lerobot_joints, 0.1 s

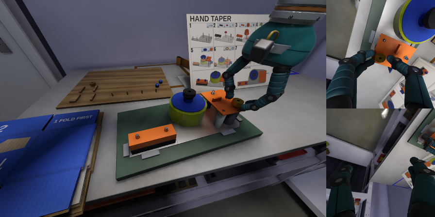R joints 96 86 -66 141 93 -91 8, 344 -250 275, 32 -12 -94, 35 94 0, 126, tips 0 -75 146, 12 74 147, -12 74 147. L joints 89 23 -76 79 -98 88 137, 465 -22 103, 3 6 -100, 45 89 7, 27, tips 0 23 146, 12 -21 147, -12 -21 146. Torso joints 488. Base. Head 28 40. Camera 183 40 255, 68 36 -64, 47 -88 0
{"right_j1.pos": 95.9, "right_j2.pos": 85.7, "right_j3.pos": -66.4, "right_j4.pos": 141.0, "right_j5.pos": 92.6, "right_j6.pos": -90.8, "right_j7.pos": 7.8, "right_grip.pos": 100, "right_thumb_x.pos": 0.0, "right_thumb_y.pos": -74.9, "right_thumb_z.pos": 145.6, "right_index_x.pos": 11.5, "right_index_y.pos": 73.6, "right_index_z.pos": 146.7, "right_middle_x.pos": -11.5, "right_middle_y.pos": 73.6, "right_middle_z.pos": 146.7, "left_j1.pos": 89.1, "left_j2.pos": 22.6, "left_j3.pos": -75.9, "left_j4.pos": 78.6, "left_j5.pos": -97.8, "left_j6.pos": 88.2, "left_j7.pos": 137.1, "left_grip.pos": 21, "left_thumb_x.pos": 0.0, "left_thumb_y.pos": 22.7, "left_thumb_z.pos": 145.5, "left_index_x.pos": 11.5, "left_index_y.pos": -21.5, "left_index_z.pos": 146.8, "left_middle_x.pos": -11.5, "left_middle_y.pos": -21.1, "left_middle_z.pos": 146.3, "t1.pos": 487.7, "forward.pos": 0.0, "left.pos": 0.0, "turn_left.pos": 0.0, "pan.pos": 27.9, "tilt.pos": 39.9}

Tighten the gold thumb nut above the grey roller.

{"right_j1.pos": 95.9, "right_j2.pos": 85.7, "right_j3.pos": -66.4, "right_j4.pos": 141.0, "right_j5.pos": 92.6, "right_j6.pos": -90.8, "right_j7.pos": 7.8, "right_grip.pos": 100, "right_thumb_x.pos": 0.0, "right_thumb_y.pos": -74.9, "right_thumb_z.pos": 145.6, "right_index_x.pos": 11.5, "right_index_y.pos": 73.6, "right_index_z.pos": 146.8, "right_middle_x.pos": -11.5, "right_middle_y.pos": 73.6, "right_middle_z.pos": 146.8, "left_j1.pos": 88.2, "left_j2.pos": 22.1, "left_j3.pos": -74.8, "left_j4.pos": 77.0, "left_j5.pos": -97.5, "left_j6.pos": 89.3, "left_j7.pos": 160.3, "left_grip.pos": 22, "left_thumb_x.pos": 0.0, "left_thumb_y.pos": 22.3, "left_thumb_z.pos": 145.6, "left_index_x.pos": 11.5, "left_index_y.pos": -21.3, "left_index_z.pos": 146.6, "left_middle_x.pos": -11.5, "left_middle_y.pos": -21.0, "left_middle_z.pos": 146.2, "t1.pos": 487.7, "forward.pos": 0.1, "left.pos": 0.0, "turn_left.pos": 0.0, "pan.pos": 27.9, "tilt.pos": 39.9}
